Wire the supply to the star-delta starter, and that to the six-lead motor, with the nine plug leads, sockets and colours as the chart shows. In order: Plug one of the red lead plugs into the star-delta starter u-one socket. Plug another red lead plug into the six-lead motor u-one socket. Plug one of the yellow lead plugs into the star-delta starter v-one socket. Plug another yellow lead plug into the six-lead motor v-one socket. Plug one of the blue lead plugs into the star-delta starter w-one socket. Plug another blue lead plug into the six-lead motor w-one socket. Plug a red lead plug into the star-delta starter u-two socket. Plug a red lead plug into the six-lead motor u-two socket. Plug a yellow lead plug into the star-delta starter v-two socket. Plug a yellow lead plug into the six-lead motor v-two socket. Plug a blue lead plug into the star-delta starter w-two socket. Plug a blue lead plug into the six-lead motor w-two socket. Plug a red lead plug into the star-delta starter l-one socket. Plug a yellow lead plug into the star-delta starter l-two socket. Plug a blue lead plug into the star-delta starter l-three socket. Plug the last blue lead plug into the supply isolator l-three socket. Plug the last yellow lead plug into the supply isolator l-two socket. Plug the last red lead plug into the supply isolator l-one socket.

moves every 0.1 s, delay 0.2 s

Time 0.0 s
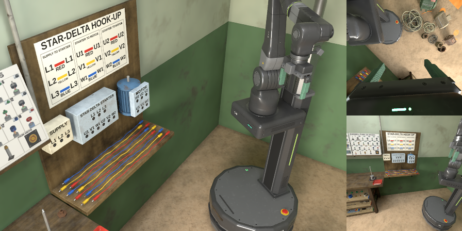C535 R617668533500600500542500409110e616590624

hold
B504500502
B514500506
R498500500 B528500512
B541500517
B551501521
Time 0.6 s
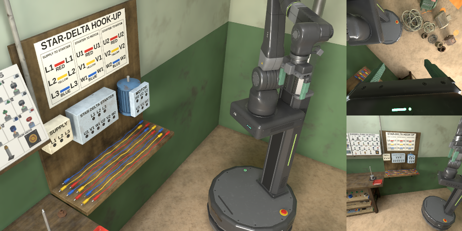C535 R615668532500600500543500410110e613590622

B557501524
B560501525
B560501525
B556501524
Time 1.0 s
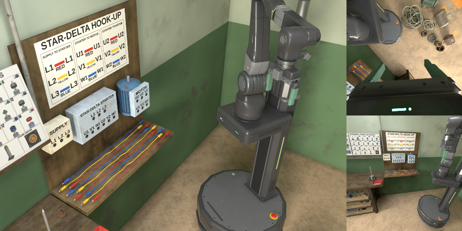C535 R600668520500600500549500413110e595590612

B549501521
B539501517
B527500512
B513500506
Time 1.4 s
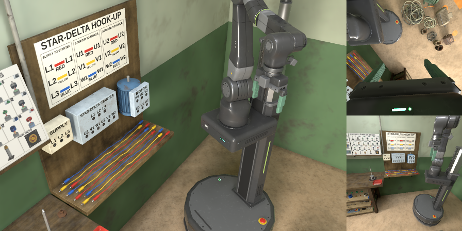C535 R586668508500600500555500416110e574590599

B505502502
B507508503
B514515507
B522522511
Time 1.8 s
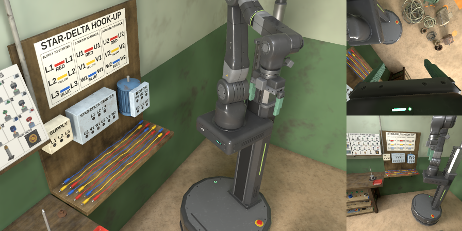C535 R584668505500600500556500417110e567590594

B529528514
B534534516
B539539518
B542543520
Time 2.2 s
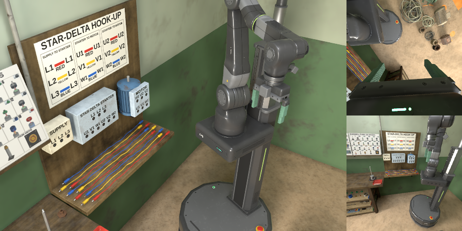C535 R584668490500600500559500419110e565590581

B545545522
B546547523
B547548523
B547548523
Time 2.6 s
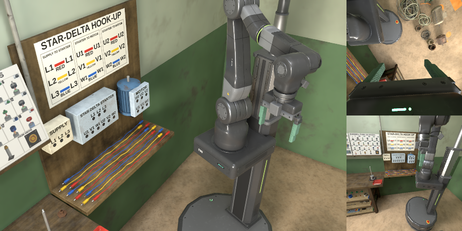C535 R586668464500600500564500423110e561590555

B546546522
B543544521
B539540519
B535535517
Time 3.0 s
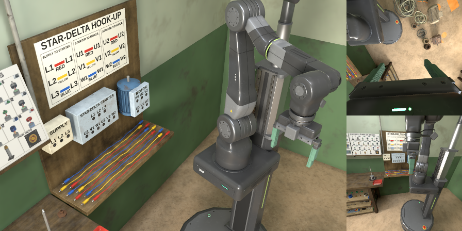C535 R590668436500600500569500428110e559590524

B530530515
B524524512
B517517508
B510510504
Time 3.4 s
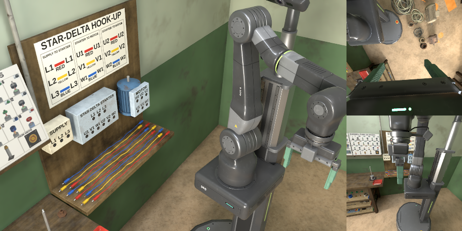C535 R594668416500600500573500432110e559590501

hold
hold
hold
R500503500
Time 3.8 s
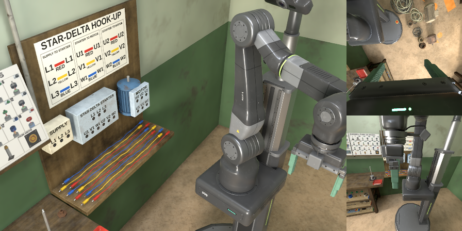C535 R595668411500600500574500432110e559590494

R499509499e500509500
R499517500e500518500
R499523501e500522500
R500525500e501521499
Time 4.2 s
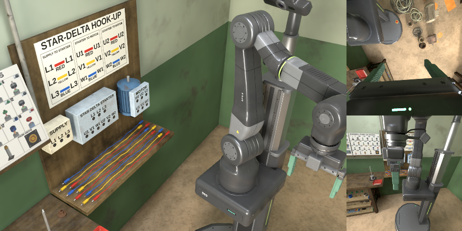C535 R595672411500600500574500432110e560591494

R500523500e501521499
R499521500e500521500
R499520501e500521500
R499520501e500521500
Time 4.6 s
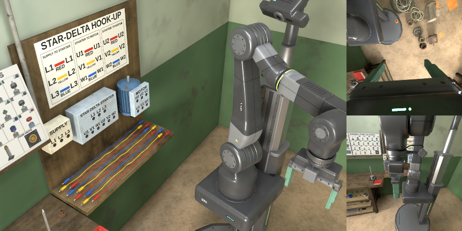C535 R596682411500600500574500432110e560601494

R499518500e500521500
R499513500e499520501
hold
hold
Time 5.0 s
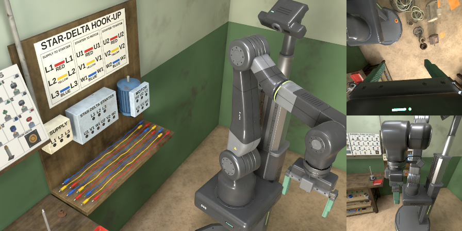C535 R595690411500600500574500432110e560610494

hold
hold
hold
R492501500
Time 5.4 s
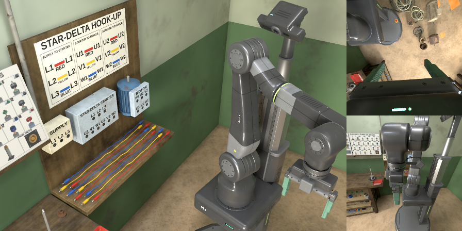C535 R595691411500600500574500432110e560612494

R483503499
R469505498499499501500
R457507498498499502460
R445510498497499502460
R438511497497499502460
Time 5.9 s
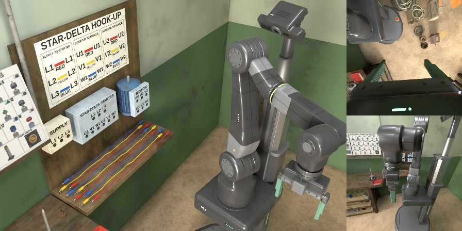C535 R588692411499600499574500433110e559613496

R435511497497499502460
R435512498497498503460
R436512502498498503460
R437513508498499503500
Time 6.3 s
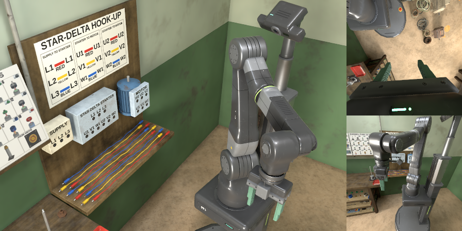C535 R563697409498600495575499434066e561613501

R439513515497499503500
R441514522497499504500
R442514527497499504500
R443515530497498503500
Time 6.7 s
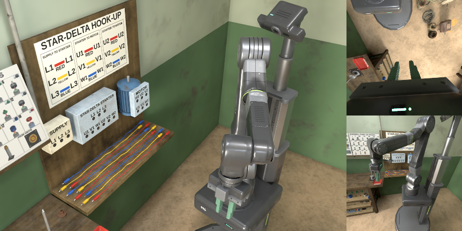C535 R536703412495600492577498436026e566613500

R444515531498498503500
R444515531498499503500
R446517534498499503500
R448519537498499503500
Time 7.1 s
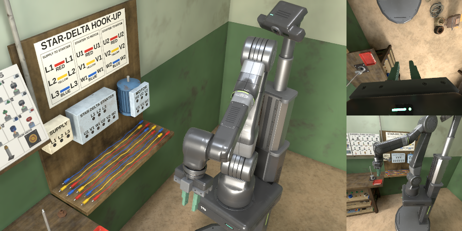C535 R511709425492599487578498438026e569613497

R452520539498499503500
R454521542498499503500
R455522544499499503500
R456523544499499503500
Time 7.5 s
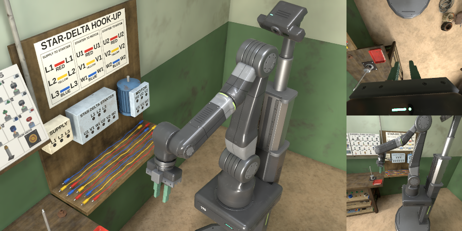C535 R488717440490598483579498439026e565612488

R456523544498499503500
R456522544
R456522544499499502500
R457523544498499502500
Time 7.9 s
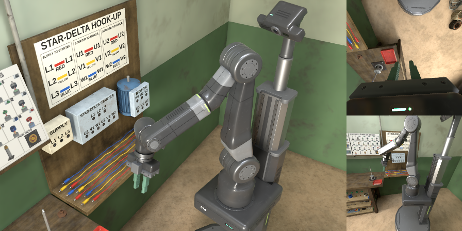C535 R469727459487597479581498441026e550613482

R457523544498499503500
R457522544499499503500
R457523543499499502500
R458525541498499502500
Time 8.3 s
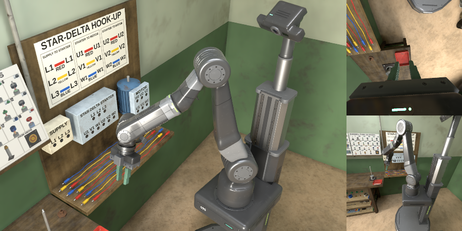C535 R450737478485596476582498442026e528618484

R462531536498499503500
R466538529498499503500
R471547520497498503500
R476553514497498503500
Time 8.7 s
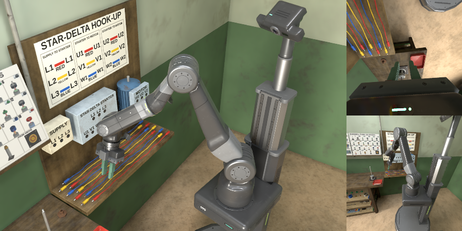C535 R432748496482594472583499444026e507629492

R480551510497499503500
R484545507498499503500
R489532504498499502500
R494519502
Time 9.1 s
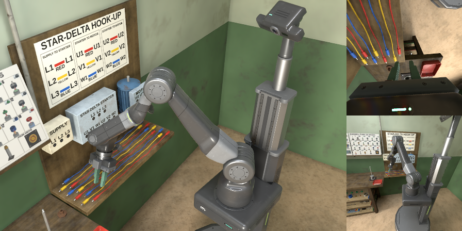C535 R420770503480592467584499446026e488644499

R498508501500500501500
R500502500
hold
hold
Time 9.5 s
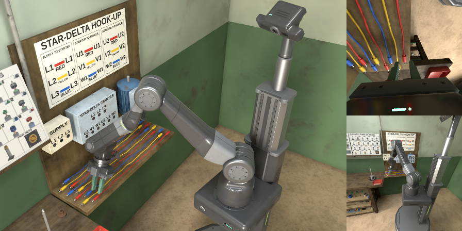C535 R417780505479591466585499447026e482652502

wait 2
R502499499
hold
R501498499
hold
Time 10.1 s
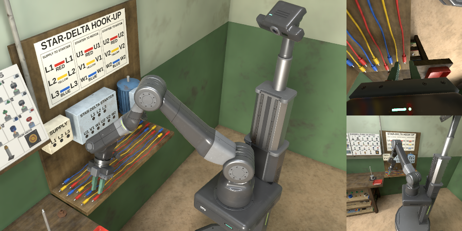C535 R417780505479592466585500447026e482652502

hold
R501504498
R501509496500501501500
R501511495
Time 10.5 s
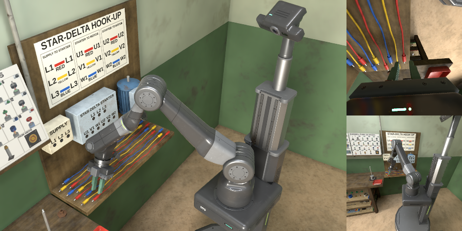C535 R417780504479591466585500447026e482652502

R501510496499501500500
R501511497
R501511499
R501508500
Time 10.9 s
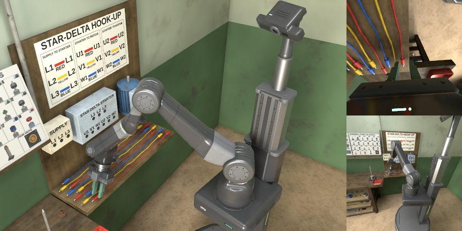C535 R417785503478591465584500446026e480654501

R501504500
hold
hold
R501499500501500500474
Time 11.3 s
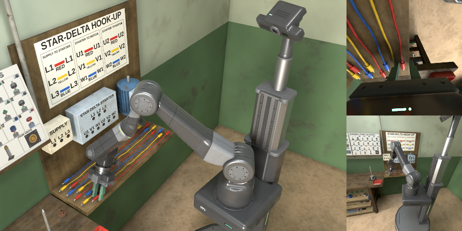C535 R417788502478591465584500446026e478657502

hold
hold
hold
hold
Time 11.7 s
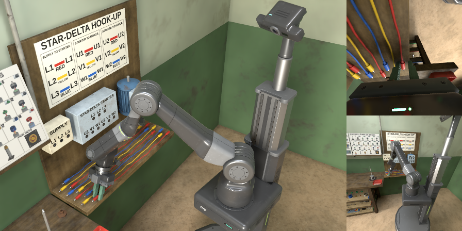C535 R417788502478591466584500446012e478657501

hold
hold
hold
R502494497500503501500
R504488493500507501500
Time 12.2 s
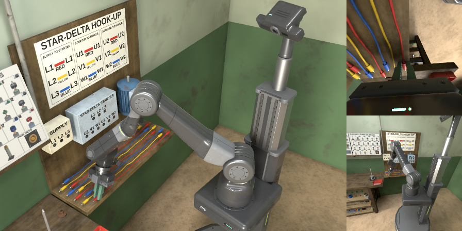C535 R417788502478591466584500446011e478657501

R507478489500512500500
R509468486500517500500
R510455486500521500500
R511444487499524500500
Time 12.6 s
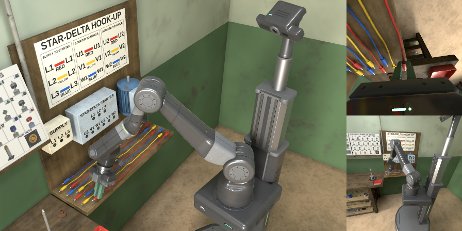C535 R419782499473591469576500434011e482651498

R511436493499524501500
R510432498499523502500
R509429501499523502500
R509428503499523502500
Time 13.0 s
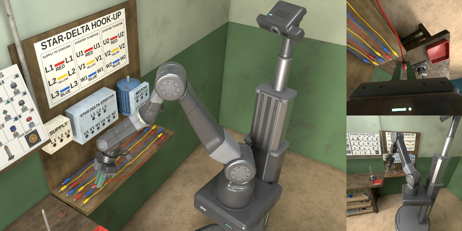C535 R423756495463591480548500412011e499634490

R510429505499522501500
R511431509500521501500
R513433515500519502500
R516436521500517502500
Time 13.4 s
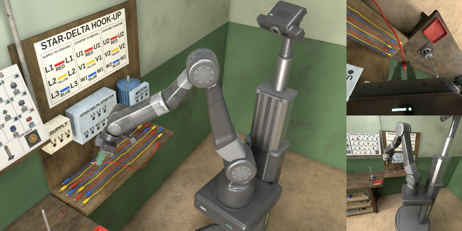C535 R427725497456589492517500401011e524620487

R518440529500514501500
R519443535500512501500
R521445538500511501500
R522445538500511501500
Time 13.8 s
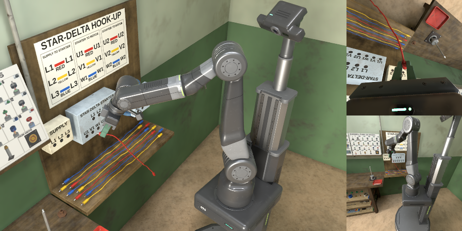C535 R434698507453588503493500400011e544614487

R521444538500511501500
R520444538501510500500
R520446537501510500500
R519449533500511501500
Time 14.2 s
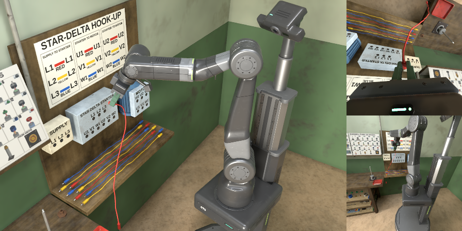C535 R443673524452587511476499403011e557612488

R513457520500511501500
R506470503501512500500
R496492484501511500500
R490512471500510500500
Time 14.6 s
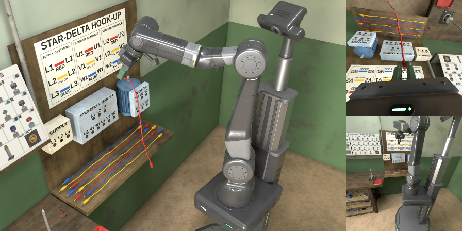C535 R450653536454587519461499408011e561612488

R488531467499508498500
R487546468498505498500
R488557474498503497500
R491563480497502497500
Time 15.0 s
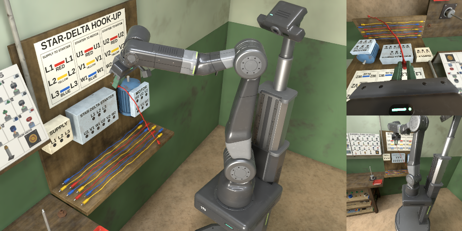C535 R446661524459588525448500415011e560612488

R490564485497501497500
R488562490498501497500
R484559499
R480555509499500499500
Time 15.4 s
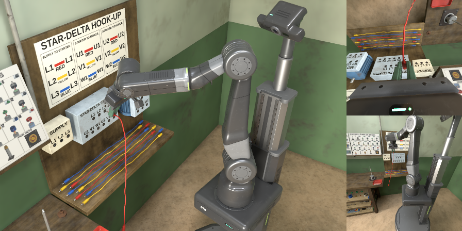C535 R441688516464590523445500416011e552613487

R476551520499500499500
R472548528
R471545530
R473541529
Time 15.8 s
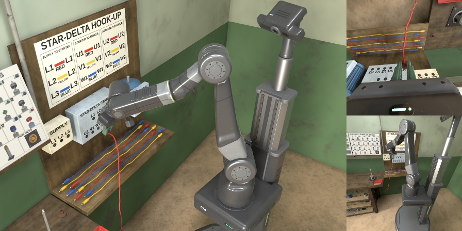C535 R431713522467592522445500417011e533617488

R475533525500500501500
R479524521
R483515515
R488509510500500500500
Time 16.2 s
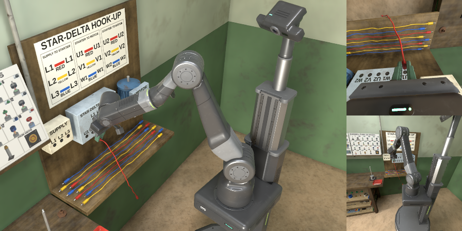C535 R419730533466592522445500417011e513625494

R492504506
R496502504
hold
R500499500
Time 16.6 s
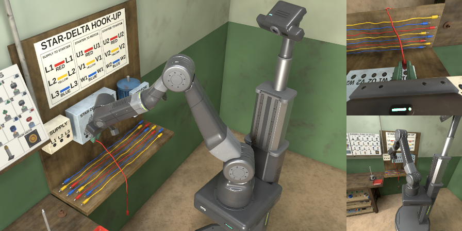C535 R414734538467592522445500417011e506630497

hold
hold
hold
R498499501501500501500
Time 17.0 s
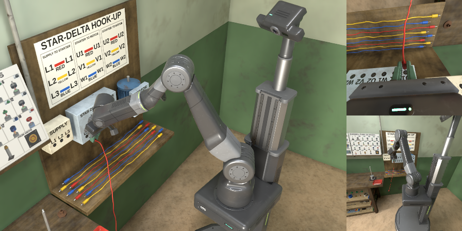C535 R413734538466592522445500417011e505630497

R495498503
R493499504
R493499505
R494499505
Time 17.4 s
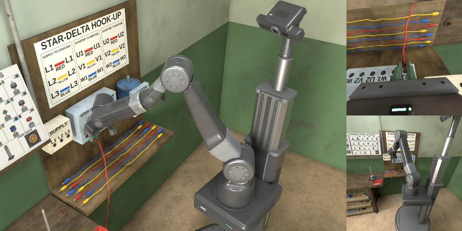C535 R411734539466591523445500417011e505631497

R494499504
R493499505
R492499506
R492499506
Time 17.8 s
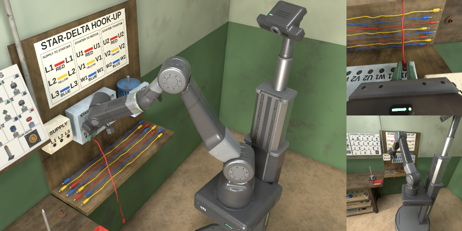C535 R409734540466592522445500417011e502632498

R492499505
R493499505
hold
hold
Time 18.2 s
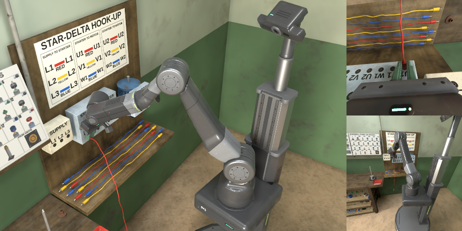C535 R408734541468592522445500417011e501634499

hold
hold
hold
R496499503
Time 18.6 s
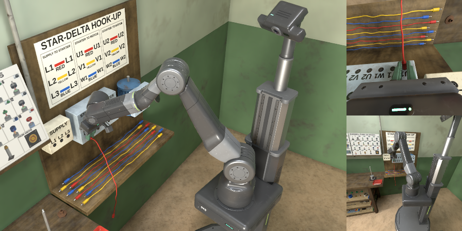C535 R408734541468592521445500417011e500634499

R499499501502500503515
R500499501502500502507
R500499501501500502500
hold
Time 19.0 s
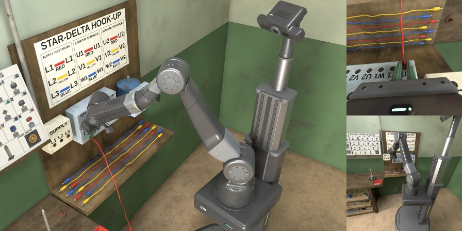C535 R408734541467592522445500417011e501633499

hold
hold
R501497499
R503494498
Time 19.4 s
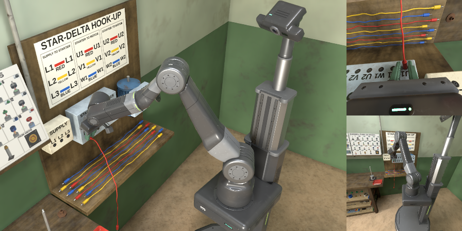C535 R407734542466591522445500417018e501633499

R506489496
R514484493498502500500
R523482490496504500511
R536483485493506500500
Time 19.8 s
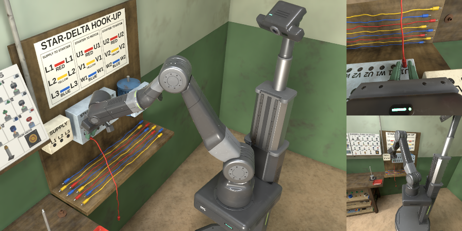C535 R409731540465591522445499417018e503632498

R547487480490509501500
R555493478487511501500
R558501478484513500500
R555510481482515500500
